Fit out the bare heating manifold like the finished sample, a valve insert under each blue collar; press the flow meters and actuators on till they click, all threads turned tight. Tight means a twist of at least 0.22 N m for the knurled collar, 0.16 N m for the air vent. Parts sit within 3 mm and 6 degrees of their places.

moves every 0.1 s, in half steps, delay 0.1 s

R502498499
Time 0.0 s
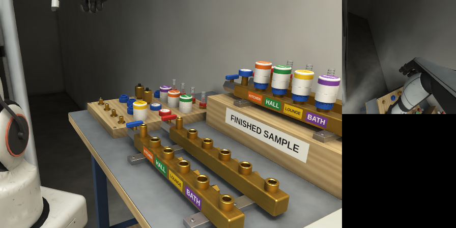C520 R429501487500600501531499595136t521485675i530648677m506649678r482650673l460647646e421465354

B498502496
B494509485
B488518471
B483527457
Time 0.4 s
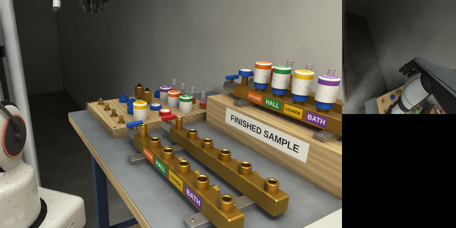C520 R431501486500600500535500594136t521485675i530648677m506649678r482650673l460647646e417465353

B479534446
B475540436
B473543430
R499500498 B472545426
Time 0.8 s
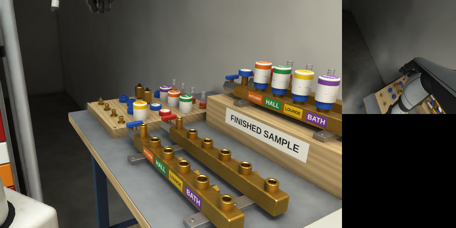C520 R435501477500600500551500586136t521485675i530648677m506649678r482650673l460647646e398465349

B473546426
B474544429
B476540435
B479534444
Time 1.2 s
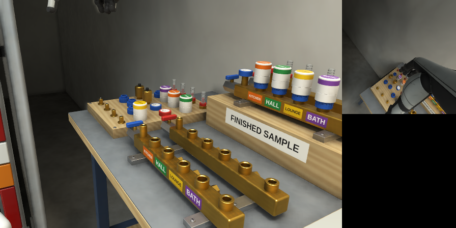C520 R439501466500600501568499573136t521485675i530648677m506649678r482650673l460647646e376465349

B483527455
B487519469
B493510483
hold
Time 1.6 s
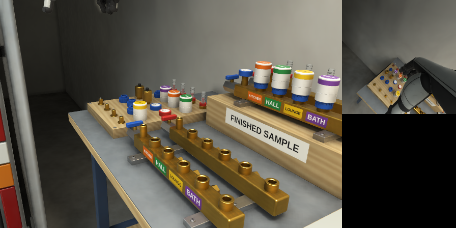C520 R440501461500600501575499566136t521484675i530648677m506649678r482650673l460647646e367465350

hold
hold
hold
hold
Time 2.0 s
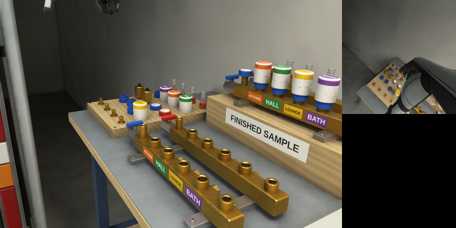C520 R441501461500600500575499566136t521484675i530648677m506649678r482650673l460647646e366465351

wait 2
Rr500498500
Ri502500500m501500500r500472500l501489505
Ri503500500m502500500r501427480l505450508
Ri503500500m503500500r503415438l510415480
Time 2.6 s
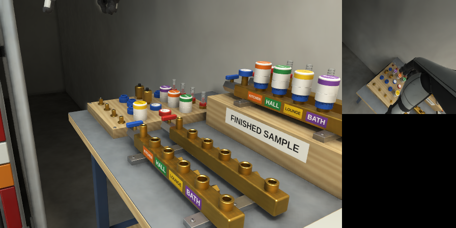C520 R441501461500600500575499566136t521485675i531648677m506649678r482628673l461638650e366465351

Rr503447427l509427438
Rr502485454l505468436
Rl501497467
Rr501500497l500502490
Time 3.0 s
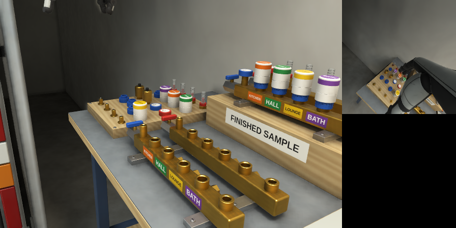C520 R441501461500600500575499566136t521484675i533648677m509649678r486556600l470554590e366465351

R503498501t500502501i500494501m500497500r500501494l500501496
R511492509t500508501i500489501m500492500r500501495
R522486521498502501500t500513501i500487500m500488500
R532490532498504501500t500513501i500489500m500488500
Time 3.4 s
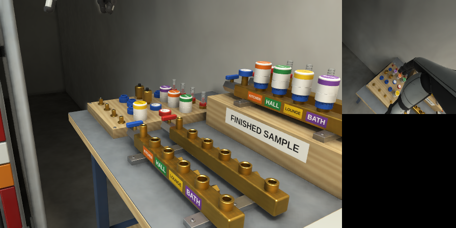C520 R441500462500600501575499566135t521487676i533641678m509645678r486557594l470555585e367465352

R534502535500504500500i500489500m500488500
R530526530502504499500i500488500m500488500
R523552523502506499500i500489500m500488500
R517578515502508499500t500502498i500488500m500488500
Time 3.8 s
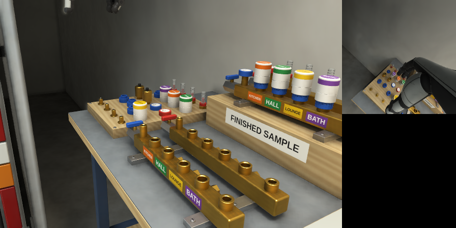C520 R449503469500600500578500563102t522501678i533623678m509627678r486557594l470556585e372464361

R512594511502508499500t500508499i500488500m500488500
R507604507502508499500t500511500i500488500m500488500
R505604504502508499500t500512500i500488500m500488500
R504606502500508500500t500512500i500488500m500488500
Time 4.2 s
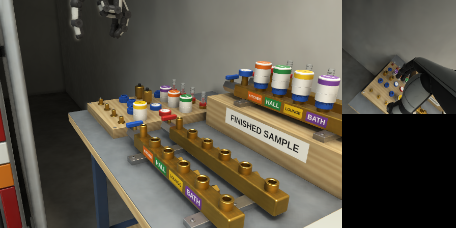C520 R451520472500600500581500559081t522508676i533609678m509613678r486557594l470556585e373464361

R503604501500508500500t500512500i500488500m500488500
R502602499502508499500t500512500i500488500m500488500
R502596499502508499500t500511500i500495500m500488500
R499586498501508497500t500511500i500495500m500495500
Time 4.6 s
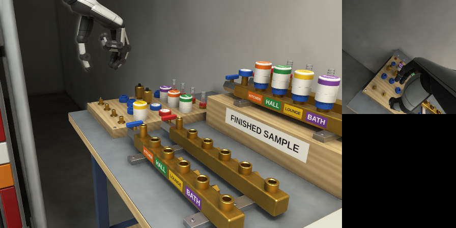C520 R452546473499600500584501553046t522525677i533591678m509595678r486557594l470556585e375464365

R499574498501506497500t500511500m500496500
R499554498502504499500t500512500
R501538497t500501500i500499500
R501516497t500511497i500494498m500493497r500500498l501500498
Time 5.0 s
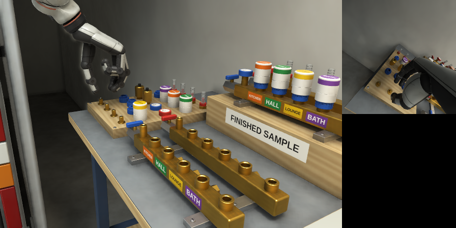C520 R452560473500600500586500550030t522538677i533588678m509589678r486557594l470556585e376464367

Rt499503500i501500500m500499500r500500499l501500500
Rt500503500i500502500r500500501
R499498498t500500501i500503501r500500501l500500501
R499500498t501509498i499495499m500496498r500500498l500500498
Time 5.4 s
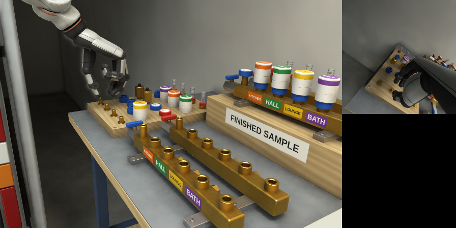C520 R452562473500600500587500550023t521543676i534588678m509587678r486557594l470556585e377464368

R499512496t500501500i500499500m500500499r500500499l500499500
R498526494i500501500m500502500r500500501l500500501
R498534494t499497501r500500501
R498532497
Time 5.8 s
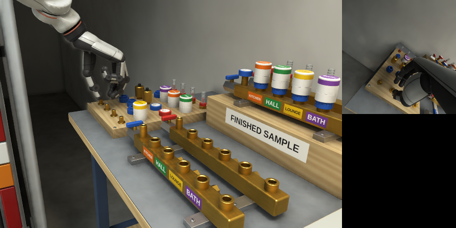C520 R452565473500600500587500550020t522546676i533586678m509587677r486557593l470555584e377464368

R501526497i500501500
R501518497
hold
R499500498
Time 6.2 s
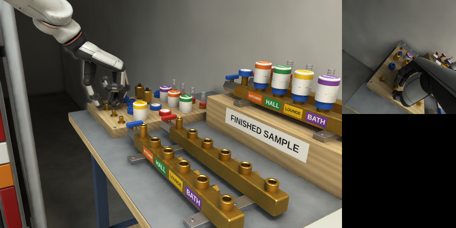C520 R452571472500600500587500550022t521545676i533588678m509588677r486557594l470555585e378464370

hold
Rt500504500i500496500m500496500
hold
Rt500504500i500496500m500496500
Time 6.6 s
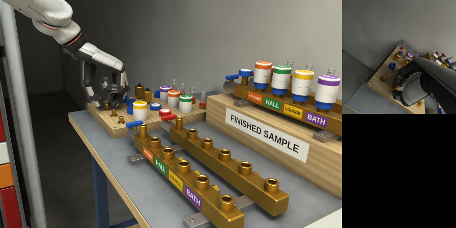C520 R452571473500600500587500550016t521548676i533585678m509585677r486557594l470555585e378464370

Rt500503500i500496500m500496500
Rt500503500i500496500m500496500
Rt500503500i500495500m500496500
Rt500504500i500495500m500496500
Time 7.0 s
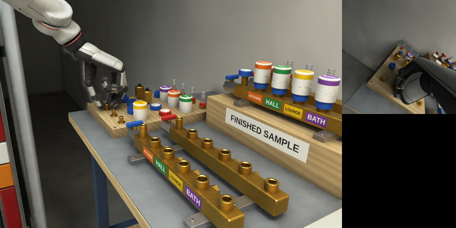C520 R452571473500600500587500550007t522552676i533580678m509580677r486557594l470555585e378464370

Ri500495500m500496500
Rt500501500m500496500
Rt500502499i500499499m500500499l501500499
Rt501507497i499497498m500498498r500501497l501500497
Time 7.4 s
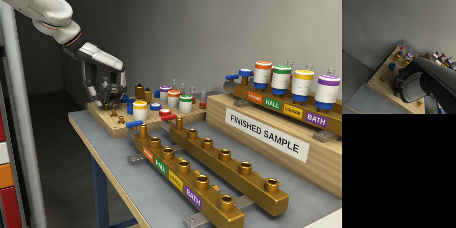C520 R452571473500600500587500550003t521553677i534577678m509577678r486557594l470555585e378464370

Rt501512496i499495498m500497498r500500496l501500496
Rm500495498r500500496l501501496
Rr500500496l501501496
Rr500500496l501501496
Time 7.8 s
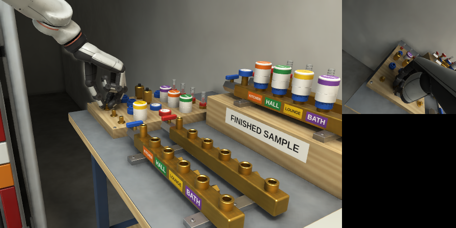C520 R452571473500600500587500550000t522556675i534576678m509578677r486557589l470556580e378464370

Rr500501496l500501497
Rr500501496l500501497
Rr499501496l500501497
hold
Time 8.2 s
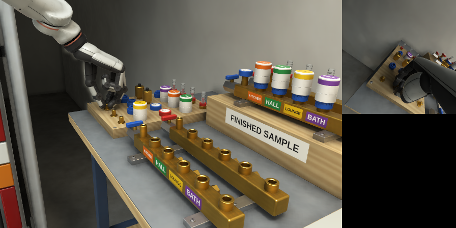C520 R452571473500600500587500550000t522556675i534576678m509578677r486558583l470558575e378464370

R501498497r499501497l500501497
hold
R501496497r500502498l500501498
hold
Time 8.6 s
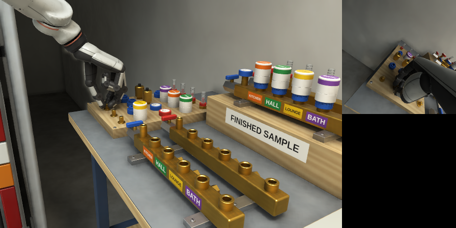C520 R452571472500600500587500550000t522556675i534576678m509578677r486559580l469559572e378464370

R501498497
R501496497i498495498r499502499
R499486498
R501470497
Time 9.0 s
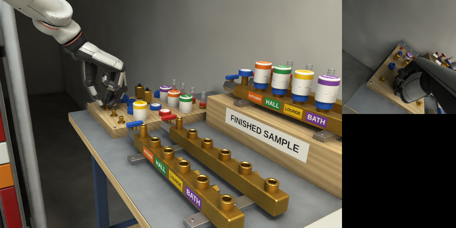C520 R452570472500600500587500550000t522556675i534576678m509578677r485561579l469559572e378464370

R501456494
R507448485
R519446465
R532446441
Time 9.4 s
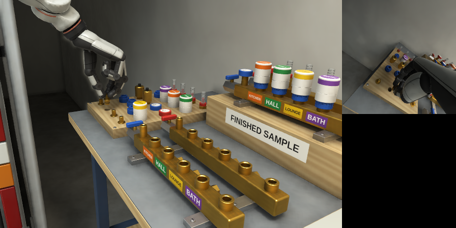C520 R454559469500600500587499550000t522556675i533576678m509578677r485561579l469559572e375464365

R544458419
R550470407
R554482405
R554488402
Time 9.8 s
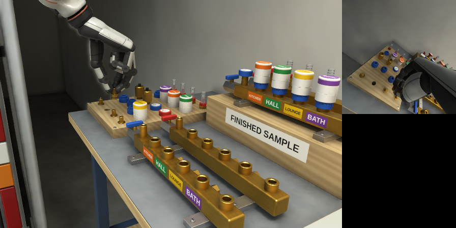C520 R463553453500600501587499550000t522556675i533576678m509578677r485561579l469559572e370464358

R554494402
R554496402
R556498401
R555498404497500499500
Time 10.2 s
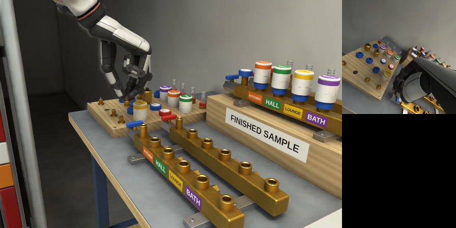C520 R475552432500600501587500550000t522556675i533576678m509578677r485561579l469559572e365464356

R557498403
R554500402
R552500403
R554500402
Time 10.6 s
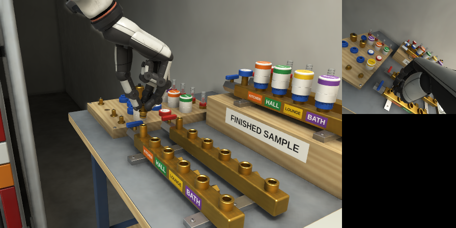C520 R489552409500600501587500550000t522556675i533576678m509578677r485561579l469559572e366464360

R555500404
R554502405
R555500404t499508497m499494497
R555502404500500500500
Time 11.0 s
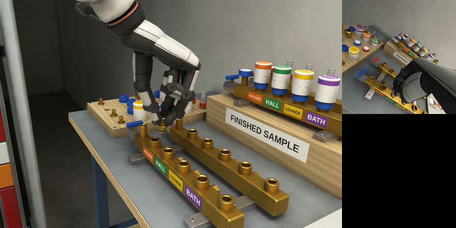C520 R499552391500600500587500550000t522556675i533576678m509578677r485561579l469559572e372464361

R554504402
R552506406
R545508418
R537512431
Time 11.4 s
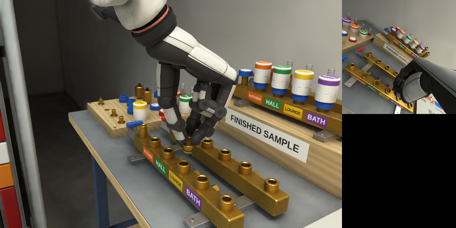C520 R512553368499600501586500550000t521555675i533576677m508577677r485561579l469559572e387465360

R526514450
R517514469
R506510488
R501504497
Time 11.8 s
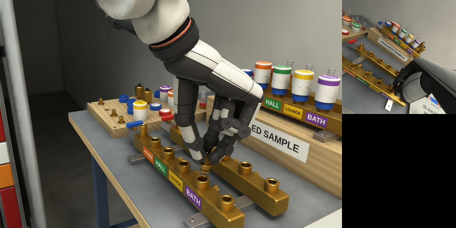C520 R517556361499600501586500550000t521555675i533576677m508577677r485561579l469559572e393466358

hold
R498496501499500498500
R497498502
R494502502
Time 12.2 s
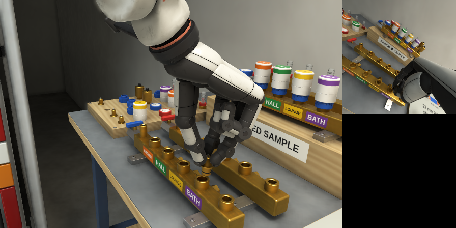C520 R517556361500600500586500550000t521555675i533576677m508577677r485561579l469559572e393466358

R492506503
R492506503
R497508502
R498510501
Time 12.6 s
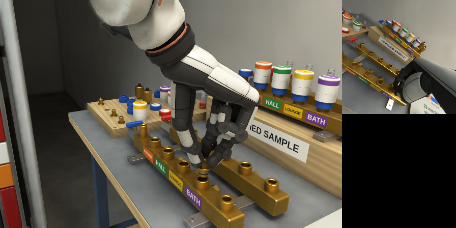C520 R516558361500600500587500550000t521555675i533576677m508577677r485561579l469559572e392466358

R497510499
R497508499
R499508498
R500510500
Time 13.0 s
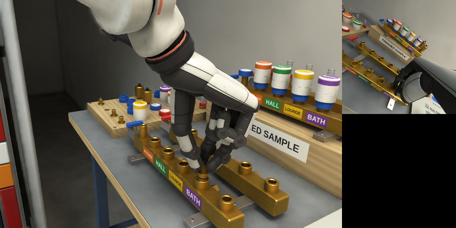C520 R516560361500600500586500550000t521555675i533576677m508577677r485561579l469559572e392466358

R500512500
R498510501
R497508499
R499506498
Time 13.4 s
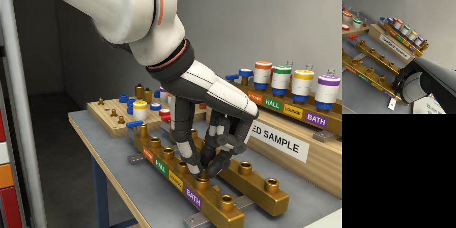C520 R516563361500600500587500550000t521555675i533576677m508577677r485561579l469559572e393466358

R499504498
hold
hold
hold
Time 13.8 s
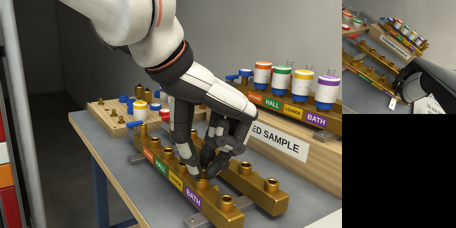C520 R516563361500600500586500550000t521555675i533576677m508576676r485561579l469559572e393466358

Rt499506499i500497499m500497499
R499502498t500502500i500499500m500499500
Rt500499500i500501500m500501500
Ri499502500m500502500
Rt500498500i499502500m500502500
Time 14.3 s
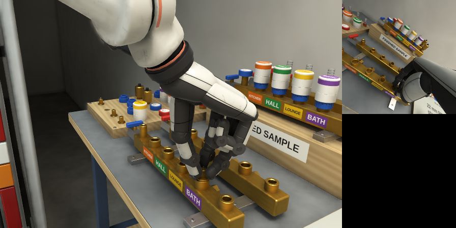C520 R516563361500600500586500550001t521554676i534576678m508577677r485561579l469559572e393466358

R500500500t500498500i500502500m500503500
Rt500494500i500507500m500507500r500499502l500499502
Rt500493500i500511500m500508501
Ri500508500m501506501r500497508l501497507
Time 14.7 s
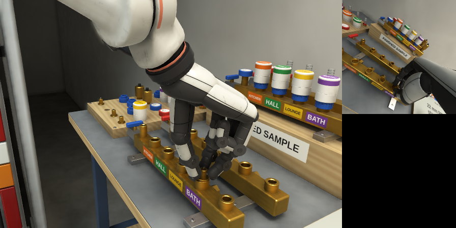C520 R516563361500600500587500550009t521551676i533580678m508581677r485561580l469559572e394466358

Rm501503501r500498505l501499504
R498496501r501496506l501498507
R498482501r501498505l501499506
R496470505t500499501l501499505
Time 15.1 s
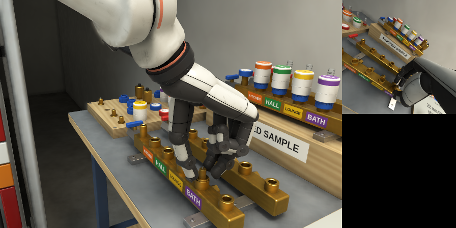C520 R516563361500600500587500550021t521545676i533588678m509587678r486557587l469556579e393466358

R486468522r500500503
R475474541r499501502l501500501
R462480565r499501502
R453486583l500500501
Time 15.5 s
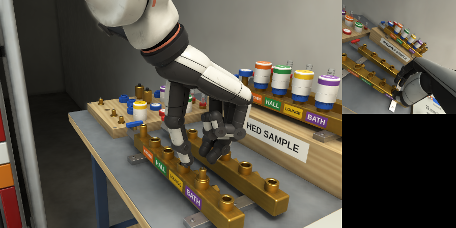C520 R513557365500600500587500550022t521544677i533588678m509588678r486556592l470555584e389465359

R445490593
R446494595
R446494595
R446496595
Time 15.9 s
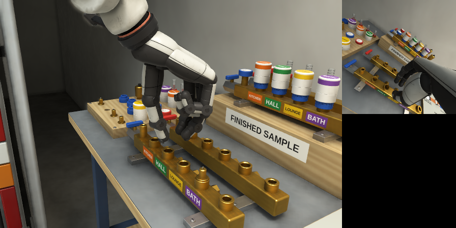C520 R501555387500600500587500550022t521544677i533588678m509588678r486557593l469556585e374464362

R445498593
R447500592
R448500594
R448498594501500502500
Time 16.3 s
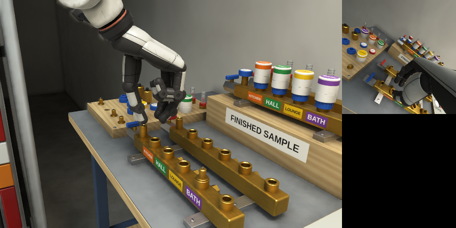C520 R491555405501600499587500550022t521544677i533588678m509588678r486557593l469556585e368464360

R446500595
R446498595
R448498594
R448500594
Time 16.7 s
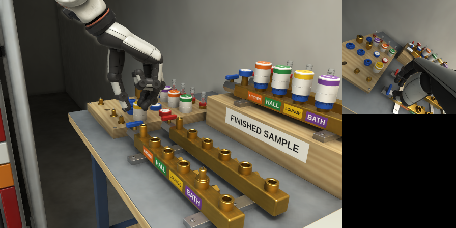C520 R479555426500600499587500550022t521544677i533588678m509588678r486557593l469556585e365464357

R446500595
R447500592
R446500595
R448502594
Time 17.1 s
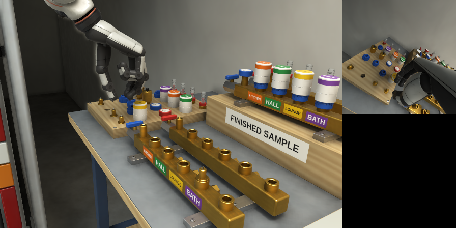C520 R468555446500600499587500550022t521544677i533588678m509588678r486557593l469556585e368464357

R448502594
R449506591
R449510591502500499500
R449516588
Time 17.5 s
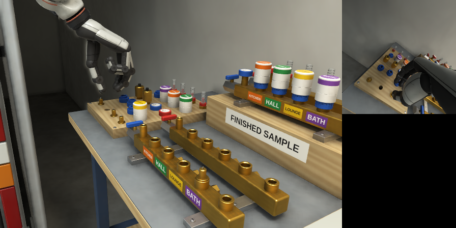C520 R456556467500600499587500550022t521544677i533588678m509588678r486557593l469556585e374464363

R456524577
R466530560
R479530536
R488526518
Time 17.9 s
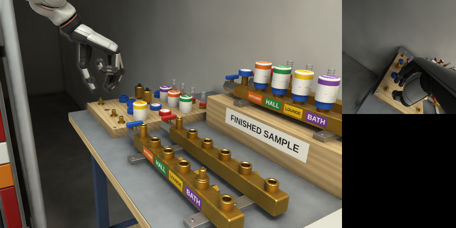C520 R446562485501600499587500550022t521544677i533588678m509588678r486557593l469556585e379465375

R496516505
hold
R502498496501500502500
hold
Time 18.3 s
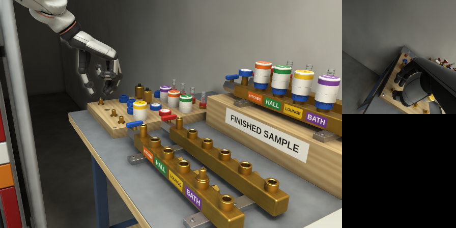C520 R445565487501600500587500550022t521544677i533588678m509588678r486557593l469556585e379465377

R501498497
R499502498
R501514497
R499528496
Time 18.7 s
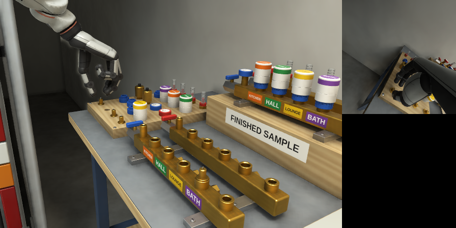C520 R445565486500600500587500550022t521544677i533588678m509588678r486557593l469556585e379465376

R499530496
R499524498
hold
R501502497
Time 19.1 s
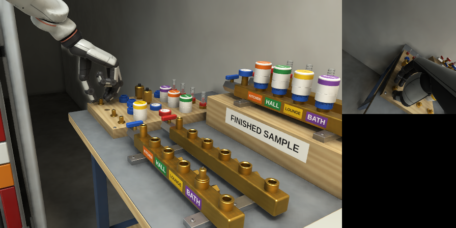C520 R445571486500600500587500550022t521544677i533588678m509588678r486557593l469556585e380466379

hold
Rt500506500i501497501m500495500
hold
Rt500506500i500495500m500495500
